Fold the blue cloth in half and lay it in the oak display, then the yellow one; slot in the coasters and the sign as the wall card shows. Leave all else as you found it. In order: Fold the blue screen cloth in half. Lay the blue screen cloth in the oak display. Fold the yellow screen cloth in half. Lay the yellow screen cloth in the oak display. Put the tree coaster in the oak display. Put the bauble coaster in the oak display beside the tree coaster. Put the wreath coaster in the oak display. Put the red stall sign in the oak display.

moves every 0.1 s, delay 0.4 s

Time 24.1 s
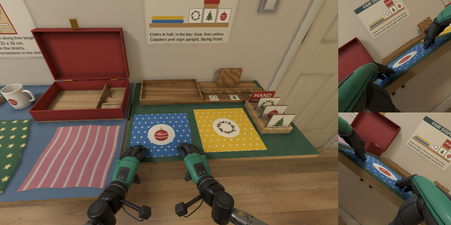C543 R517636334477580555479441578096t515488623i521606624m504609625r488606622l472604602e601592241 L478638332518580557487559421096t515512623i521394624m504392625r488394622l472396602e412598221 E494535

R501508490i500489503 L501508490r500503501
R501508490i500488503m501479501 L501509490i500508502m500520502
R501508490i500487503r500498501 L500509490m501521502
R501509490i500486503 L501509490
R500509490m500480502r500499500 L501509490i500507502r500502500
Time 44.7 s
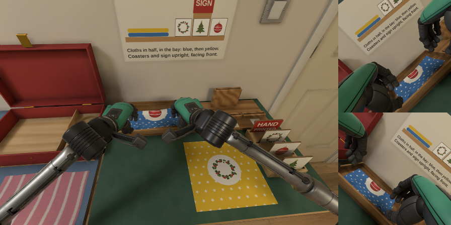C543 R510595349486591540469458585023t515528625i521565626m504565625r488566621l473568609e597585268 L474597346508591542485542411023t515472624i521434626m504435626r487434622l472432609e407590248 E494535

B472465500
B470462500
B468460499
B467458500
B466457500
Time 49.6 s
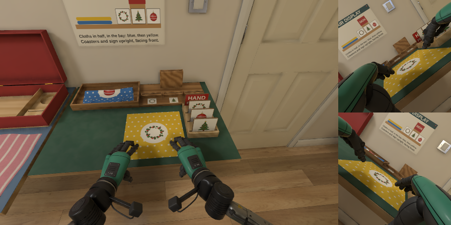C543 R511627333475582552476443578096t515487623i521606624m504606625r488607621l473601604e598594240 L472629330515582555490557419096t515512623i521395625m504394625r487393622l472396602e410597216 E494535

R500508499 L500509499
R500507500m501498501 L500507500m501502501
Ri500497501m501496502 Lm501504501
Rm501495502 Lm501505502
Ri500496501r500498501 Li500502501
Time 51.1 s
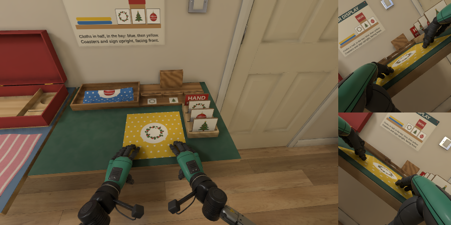C543 R511637336475580554477441577096t515488623i521609623m503613625r488609621l473601604e593598236 L472639332515581557490559420096t515512623i521391623m504387624r488391621l472396602e418600214 E494535

R500507491m501483502r500495501 L500507491m500518502
R500507491i500491503m501482502 L500507491i500509503m501518502
R500507491 L500507491m501519502
R500507491i501490503m501482502 L501507491i500509503m501519502r500507502
R500507490i501490503m501482502 L501508491i500509503m501519502
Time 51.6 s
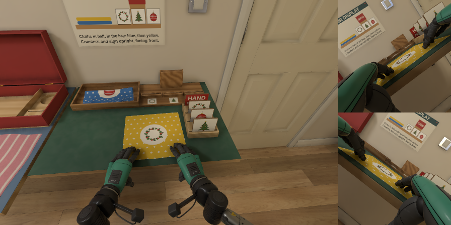C543 R511636333475580554477441577096t515488623i521608623m504611624r487607621l473601604e594597236 L472638329515580557490559420096t515512623i521392623m504389624r487392621l472396602e417600212 E494535

R500507490i501490503m501481502 L501508490m501519502
R500508490i500490503 L501508490i500509503m500519502r500506501
R500508490m501481502 L501508490m500520502
R500508490i500489503 L501508490
R501508490m501480502 L501509490m501520502
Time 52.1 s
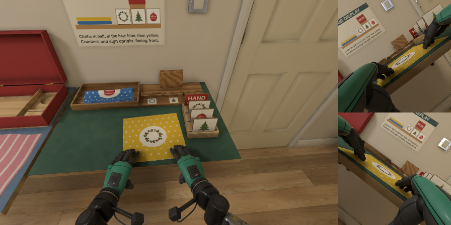C543 R511636331475580554476441577096t515488623i521607624m504609625r487606621l472601604e595597234 L472638327515580558490559420096t515512623i521394624m504391625r487393622l472396602e417599209 E494535

R501508490r500497502 L501509490r500504501
R501508490m501480502 L501509490i501509503m501521502
R500508490 L501509490
R500508490m501479501r500497501 L501509490
R501508489i500489503 L501509490m501522501r500503501
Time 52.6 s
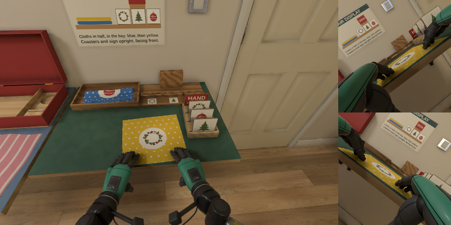C543 R511636329475580554476441577096t515488623i521606624m504608625r487606621l472602604e595596232 L473638325515580558490559420096t515512623i521394624m504392625r487394622l472396602e418599207 E494535

R501509489i500488503 L501509490
R501509490i500487503r500497500 L501509490
R500509490i500486503 L501509489m501522501
R501509489 L501509489
R501509489 L501509490m501523501r501503501
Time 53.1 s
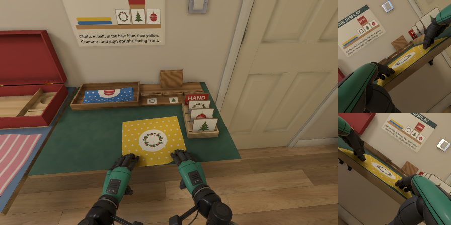C543 R511636326475580554477441577096t515488623i521606624m504607625r487607622l472602604e595596230 L473638322515580558490559420096t515512623i521394624m504392625r487394622l472396602e419598204 E494535

R501509489497499499500 L501509490r501502501
R501509490m501479502 L501509490i500508502
R501509490r500499500 L501509489
R501509489 L501509489i499508502m501523501r500502500
R501509489 L501509490r499502500
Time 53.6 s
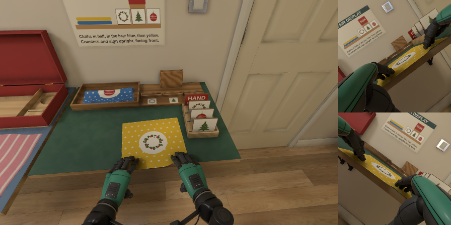C543 R512636324475580554477441577096t515488623i521605624m504607625r487606622l472602604e596596227 L473638320515580558490559420096t515512623i522394624m504392625r488394622l472396602e419598202 E494535

R501508489 L501509490m500523501r499501500
R500505491 L501506491
R500500492m501479501r500500501 L501501491
R500492493r500501500e510495506 L501493493497500500500m501521501r500499500e484494504
R500486495r500502500 L500486495i501503501r500498499
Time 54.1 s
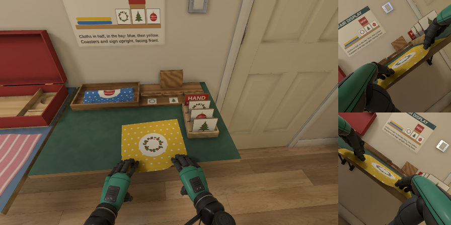C543 R512636321474580554476440577096t515488623i521605624m504607625r487606622l472602604e596595226 L473638317516580558490559420096t515512623i521395624m504393625r488395622l472396602e420597199 E494535

R500489498i500497501m500490500 L500489498i501495499m501512501
R500494500i500509499m500506500 Li501490497m500495501
Ri500512497m499516499 L500499500i500491497m499483499
Ri500510497m499517499 Li500494498m499481498
hold
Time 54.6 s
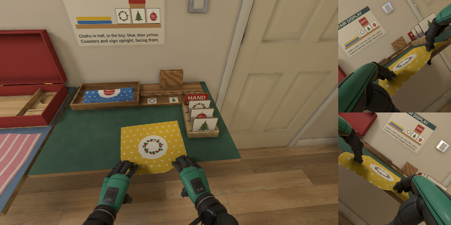C543 R512632319475581552476442578089t515488623i521593627m505590626r487606622l472602603e600593226 L473634315515581556490558419089t515512623i520406627m505412626r487394622l472396602e415595199 E494535

Rm500505499 Lm500494499
hold
Rm500501500 Lm500499500
R499501502503500500500t500504501i500499500m500495500r500495500l500496502 L501500503503500501500t500496501i500504500m500505500r500506500l500503502
R496501507510501498500t500510501i500493499m500490500r500490500l500491504 L503499508510499503500t500490501i500509500m500511500r500511500l501507504
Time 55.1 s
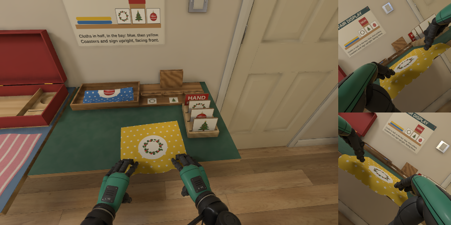C543 R512631319475582552475443578096t515488623i521601626m504604626r487607622l472602603e600593227 L473633314515582556490557419096t515512623i521398625m504396625r487393621l472396602e414594200 E494535

R495501510514501498500t500512501i500492499m500488500r500489500l500489505 L505500511514499504500t500488501i500510500m500513500r500513500l501509505
R496501509513500501500t500513500m500488500r500489500l500489503 L505504509512499503500t500486500m500512500r500513500l501509504e550510484
R498503507510500503500t500512500i500493499m500488500r500489500l500494501 L503505507509500500500t500488500i500508499m500512500r500513500l500510504e519505499
R498504507508500503500t500513500i500488500m500488500r500489500l500496500 L502504507508500499500t500487500i500511500m500512500r500512500l500511502e491503512
R498503507508500502500t500507500i500495500m500499500 L501503508509500499500t500493500i500511500m500505500r500505500l500505501e479502519
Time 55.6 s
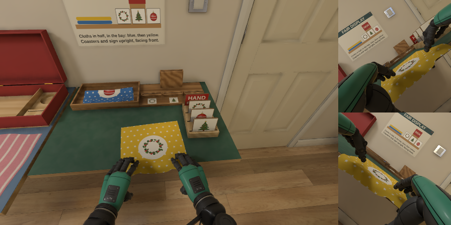C543 R511631321477577559475436573088t515494624i521595627m504599625r488600622l473594607e598594225 L474632317513577563489564424088t515506624i521404627m504402625r487401621l472400605e419596197 E494535

R498503507508500502500t501521498i500489500m500496499r500493500l500497500 L501503507509500498500t500495500i500505500m500505500r500504500l500503500e479501521
R499503506507500503500t500503500i500497500m500496500r500497500 L502502507508501498500t500496500m500501500l500502499e482501521
R500503507506500503500t500512499i500491500m500494500r500497500 L501502507506500499500t501485499i500506500m500505500e487501518
R500503507505500502500t499493501i500501500m500497501 L500502507505500499500t500497500i500503500m500501500e492501515
R500502507504500501500 L499502507504500499500t500502500i500501500
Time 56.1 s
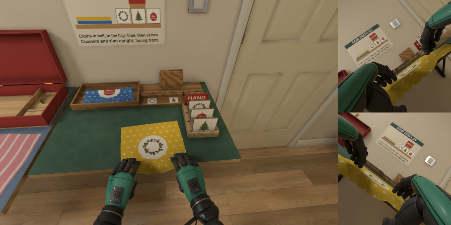C543 R510632325474564572478424561059t515511624i521584625m504585625r488585622l473585609e592597224 L476634322513565575489576436056t515489624i521419625m504417625r487417621l473415610e427599198 E494535

R500502507503499501500 L498503506503500499500i500497500
R500501506 L498501506502500500500
R501500505499500500500 L499499505500500500500t500502500
R500496504496501499500 L500496504496500501500
R499493502494500498500e494503488 L500493502494500501500
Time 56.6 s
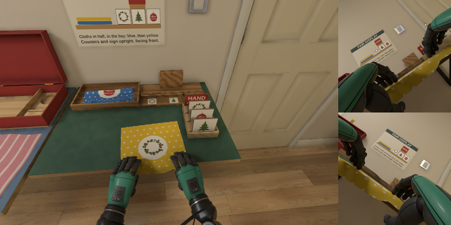C543 R510633329472556578481417553050t515515625i521579625m504580626r488581622l473583609e591598229 L476635326514556582491583445048t515484624i521422625m504420625r487419621l473418609e421600207 E494535

R499492501494500498500 L500491502494500501500
R500493501496500498500 L500493501495500501500
R500495501
hold
hold
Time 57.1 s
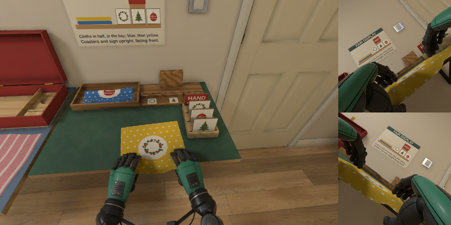C543 R510631331472560575479420557051t515514625i521580625m504580626r488581622l473583609e590599229 L475633328514560579490580441052t515486624i521420625m504419625r487419621l473418609e423601207 E494535

L500499500
hold
R500500500
hold
hold
R500496500497500499500t500503500i500497500m500496500r500497500l500497500 L500496500497500500500t500496500i500503500m500503500r500503500l500505500e515501492
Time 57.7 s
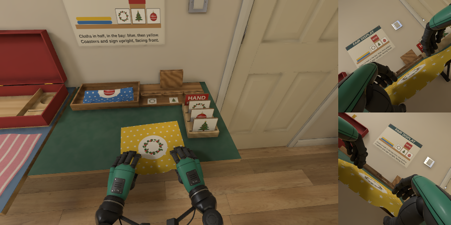C543 R510630332473563573478422559052t515514625i521580625m504580626r488581622l473583609e589599226 L476632328513563577489578438052t515486624i521420625m504419625r487419621l473418609e427601204 E494535

R500491500495500498500t500505500i500495500m500494500r500495500l500495500 L500491500495500501500t500495500i500505500m500505500r500505500l500506500e527502485
R500489499495500499500r500495500 L499489499496500501500t500495500i500505500l500506500e517500489
R501491498496500499500t500500499i500495500m500494500r500494500l500495500e499500495 L499491498497500501500t500496500i500505500m500505500r500505500l500506500e499499497
R501493499497500499500t500498500i500495500m500494500r500494500l500495500e501499498 L499493499497500501500t500496500i500505500m500505500r500505500l500506500e487498503
R500495499498500499500m500494500r500494500l500495500 L500495499496500501500i500505500m500505500l500505500e482498506
R500495499498500499500i500496500m500494499r500494500l500495500 L501495499497500500500t500496500i500505500m500505500r500504500l500505500e483498507
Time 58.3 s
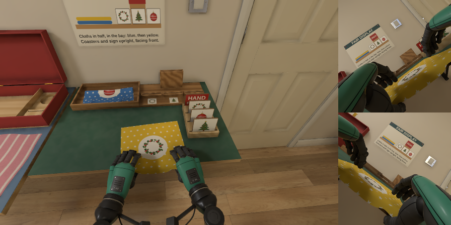C543 R510628332474566571477425562047t515516625i521578625m504577626r488579622l473580609e588600225 L476630328513566574489575435047t515484624i521422625m504422625r487422621l473422609e433602201 E494535

R500496498498500499500i500496500m500494500r500494500l500495500 L500496498498500500500t500496500i500505500m500505500r500504500l500505500e486498505
Ri500496500m500495500r500494500l500495500 Lt500496500i500505500m500505500r500504500e492498502
R501499499i500496500m500495500r500494500l500495500 L500499499t500496500i500506500m500505500r500504500l500505500
R501499498i500496500m500495500r500494500l500495500 L500499498t500496500i500506500m500505500r500504500l500504500
Ri500496500m500495500r500494500l500495500 Lt500496500i500506500m500505500r500504500l500504500
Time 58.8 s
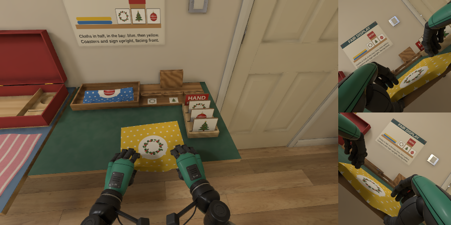C543 R510625331475570567476428566039t515515625i521571625m504568625r488570622l473573609e590599225 L475627327512570570488571431034t515479624i521430625m504429625r488428621l473430609e428601202 E494535

R501500498i500495500m500495500r500494500l500495500 L499499498t500496500i500506500m500505500r500504500l500504500
Ri500495500m500495500r500494499l500495500 Lt500495500i500506500m500505500r500504500l500504500
R501499499i500495500m500495500r500494499l500495500 L499500498t500495500i500506500m500505500r500504500l500504500
R501499499i500495500m500495500r500494500l500495500 Lt500495500i500506500m500505500r500504500l500504500
R501500498i500495500m500495500r500496500l500495500 L500500498t500495500i500506500m500505500r500504500l500504500
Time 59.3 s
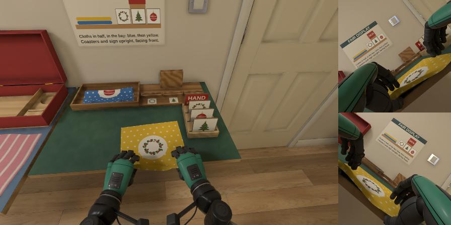C543 R510624330476571566476429566032t515515625i521564625m504560626r488560622l472565609e591598225 L475626326512571570488571430020t515473624i521438626m504437625r488435621l473437609e426600202 E494535

Ri500495500l500495500 Lt499495500i500506499m500505500r500504500l500504500
R500500499i500495500l500496500 L500500499t499495500i500507498m500505500r500504500l500504500
Ri500495500 Lt500495500m500505500r500505500l500504500
Rt500512499i500498499m500498499r500496500l501495500 Lt500494500m500505500r500505500l500504500
R500498500t500510500i500497500m500497500r500498500l501497500 L500498500t500493499r500505500l500505500
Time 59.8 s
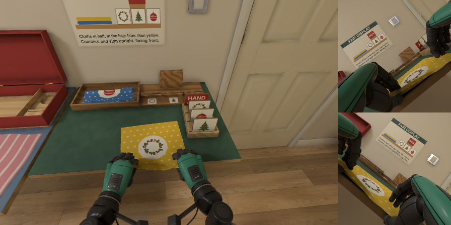C543 R511624329475571566476429566025t515515625i521557625m504552626r488552622l472557609e591598224 L475626325512571570488571430005t516466624i521447626m504445625r488441621l472443609e426600201 E494535

R500492501t500512500i500495499m500496500r500496500l500496500 L500492501t500492499m500503499r500505500
R500485503t500509500r500498500l500498500 L500485503t501494499i500501500m500502499r500505500
R500482504t500509500 L499482504t501490497i499504499m500503498
R500484504t500508500 L500484503t502486495i499507498m500505498
R499490502t500507500 L500490502
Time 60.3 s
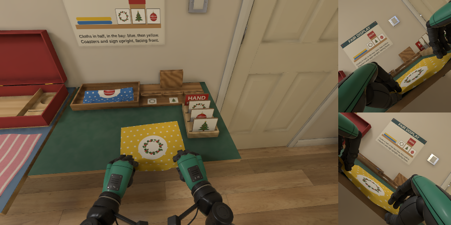C543 R511624329476571566476429566013t515523624i521551625m504549625r488549622l472551609e591598224 L475626325512571570488571430000t514462625i521450625m504451626r487448621l472449609e426600201 E494535

Rt500507500
Rt500508500
Rt500509499
Rt500510499
Rt500507498i500498499
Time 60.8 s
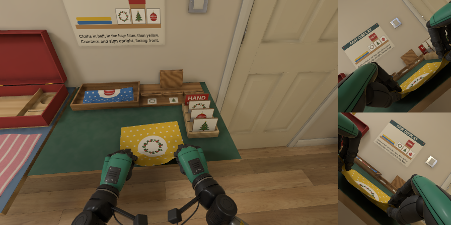C543 R511617330476571566476429566000t515533625i521547625m504547626r488547622l472549609e594597227 L475619326512571570488571430000t515461625i521450625m504451626r487453622l472451609e420599204 E494535

Rt500511496i500495498m500498498
Rt501515495i499492497m500496498
hold
Rt501515495
hold
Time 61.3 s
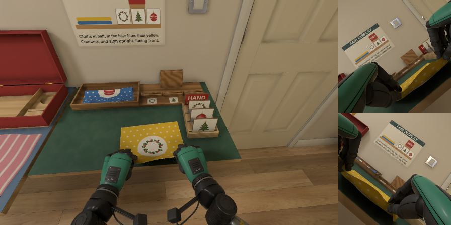C543 R510617330476571566476429566000t515538626i521550626m504547626r488547622l472549609e594597227 L475619327512571570488571430000t515461625i521450625m504452626r487453621l472451609e420599205 E494535

hold
R500486508499500499500 L499486507498500500500
R499472516497501499500 L498472515496500500500
R499461523495501498500e511492544 L497461522495500501500
R498456526494500498500e509490551 L497456525494500501500
R497452527494500498500e503489553 L496453526493501501500
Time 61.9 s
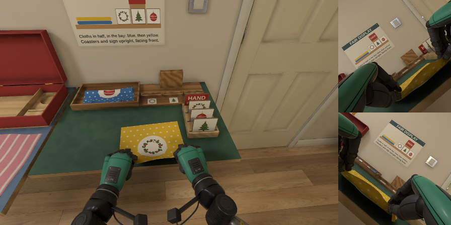C543 R510617330475571566476429566000t515539625i521548625m504546625r488547622l472549609e594597227 L475619327512571570488571430000t515461625i521450625m504452626r487453621l472451609e420599205 E494535

R495452527493500498500 L495454526493501502500
R492452529493500498500 L492455527493501502500
R489453530492500497500 L489457529492500501500
R485455531492500497500 L485459531492500501500
R482457531492500498500 L483461531492500501500
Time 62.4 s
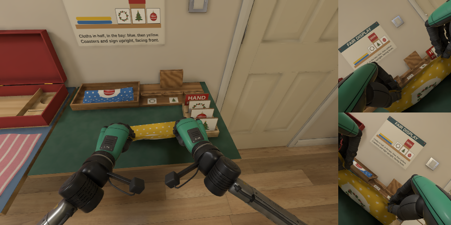C543 R510598341478577561474436572000t515539625i521549625m504546625r488547622l472549609e597593249 L473599337511577563487564424000t515460625i521450625m504452626r487453621l472451609e407595227 E494535

R481458531492500498500 L482463531492500501500
R482459530492500497500 L482464530492500501500
R484465525494500498500 L484469526493500501500e500475532
R488473519496500499500 L488477519495500501500
R494485510498500499500 L493488510497500500500
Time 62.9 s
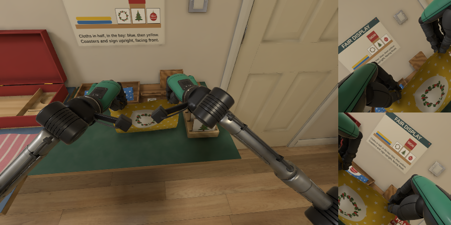C543 R503574357482585549471448580000t515539625i521549625m504546625r488547622l472549609e585586277 L467578353508585552485552416000t515460625i521450626m504452626r487453621l472451609e404586252 E494535

R498494503 L498495503
hold
hold
hold
hold
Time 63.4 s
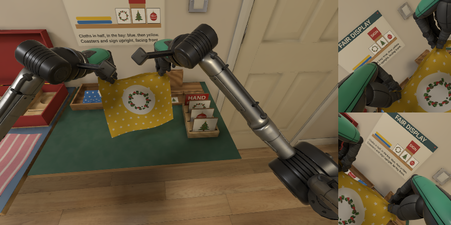C543 R496559368486591540469458585000t515539625i521549625m504546625r488547622l472549609e571575293 L460564364507591541484542411000t515460625i522450626m504452626r487453621l472451609e405575267 E494535

hold
hold
B502501500
B506505500
B513510500
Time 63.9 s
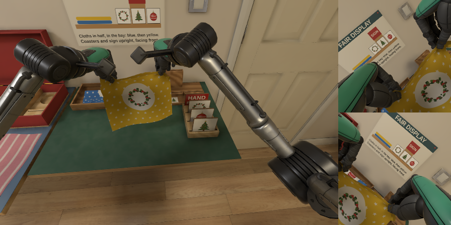C543 R496559368486591540469458585000t515539625i521549625m504546625r488547622l472549609e571575293 L460564365508591541485542411000t515460625i522450626m504451626r487453621l472451609e405575267 E494535

L498501502500500500500 B519515500
B524520500
B529524499
B533527499
B536529499
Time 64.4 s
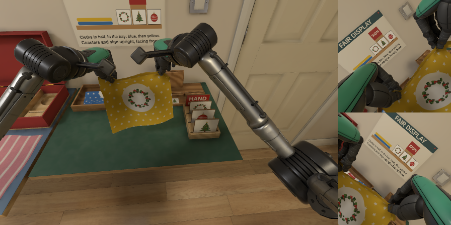C543 R496559369485590540469457585000t515539625i521549625m504546625r488547622l472549609e570575294 L459564365507591542484542411000t515460625i522450626m504451626r487453621l472451609e404575268 E494535

B538530500
B539531500
B539531500
B537530499
B535528499
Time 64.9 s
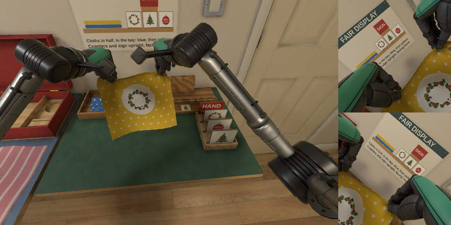C543 R496559369486590540469457585000t515539625i521549625m504546625r488547622l472549609e571575293 L460564365507591542484542411000t515460625i522450626m504451626r487453621l472451609e405575268 E494535

B532526499
B528523500
B523519500
B517514500
B511509500
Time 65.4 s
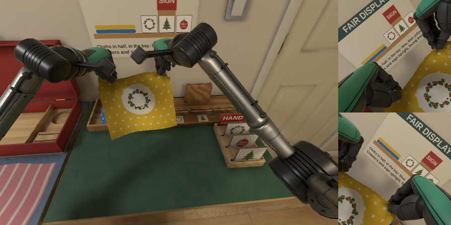C543 R496559368486591540469458585000t515539625i521549625m504546625r488547622l472549609e571575293 L460564365508591542485542411000t515460625i522450626m504451626r487453621l472451609e406575267 E494535

B505504500
hold
hold
hold
hold
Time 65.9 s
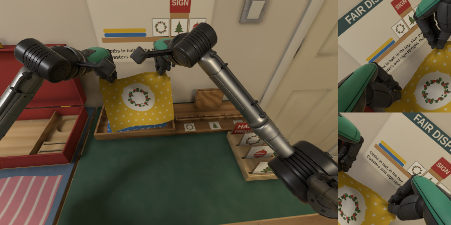C543 R496559368486591540469458585000t515539625i521549625m504546625r488547622l472549609e572575292 L460564365508591541485542411000t515460625i522450626m504451626r487453621l472451609e406575267 E494535

hold
hold
hold
hold
hold
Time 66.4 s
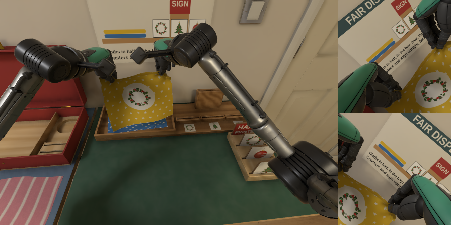C543 R496559369486591540469458585000t515539625i521549625m504546625r488547622l472549609e571575293 L460564365507591542485542411000t515460625i522450626m504451626r487453621l472451609e405575267 E494535

hold
hold
hold
hold
hold
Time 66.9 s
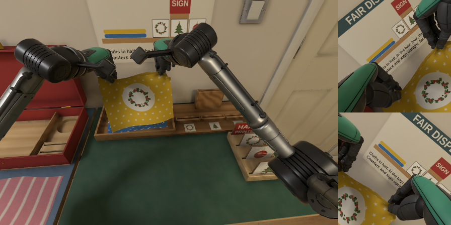C543 R496559369486591540469458585000t515539625i521549625m504546625r488547622l472549609e571575293 L460564365507591542484542411000t515460625i522450626m504451626r487453621l472451609e405575267 E494535

hold
hold
hold
hold
hold
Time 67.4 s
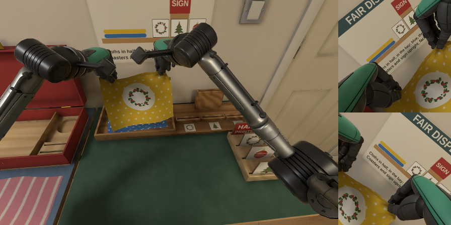C543 R496559369486591540469458585000t515539625i521549625m504546625r488547622l472549609e571575293 L460564365507591542485542411000t515460625i522450626m504451626r487453621l472451609e405575267 E494535

hold
hold
hold
hold
hold
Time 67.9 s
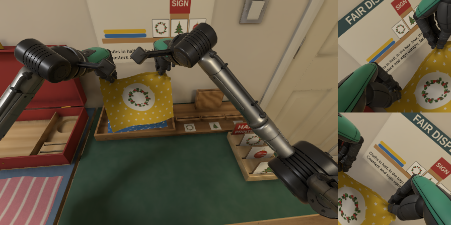C543 R496559369486591540469458585000t515539625i521549625m504546625r488547622l472549609e571575293 L460564365507591542485542411000t515460625i522450626m504451626r487453621l472451609e405575267 E494535

hold
hold
hold
hold
hold
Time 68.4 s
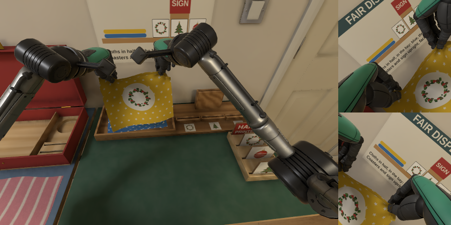C543 R496559369486591540469458585000t515539625i521549625m504546625r488547622l472549609e571575293 L460564365507591542485542411000t515460625i522450626m504451626r487453621l472451609e405575267 E494535

hold
hold
hold
hold
hold
hold
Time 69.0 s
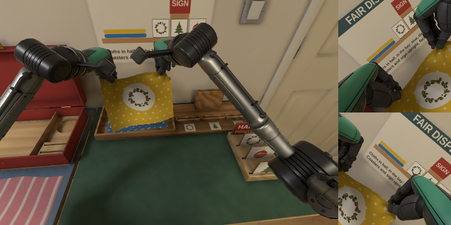C543 R496559369486591540469458585000t515539625i521549625m504546625r488547622l472549609e571575293 L460564365507591542485542411000t515460625i522450626m504451626r487453621l472451609e405575267 E494535

hold
hold
hold
hold
hold
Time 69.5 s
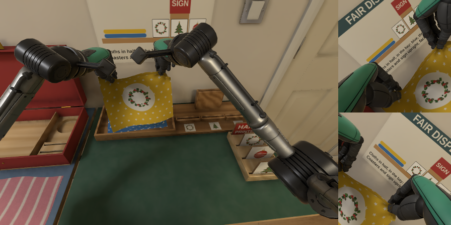C543 R496559369486591540469458585000t515539625i521549625m504546625r488547622l472549609e571575293 L460564365507591542484542411000t515460625i522450626m504452626r487453621l472451609e405575267 E494535

hold
hold
hold
hold
hold
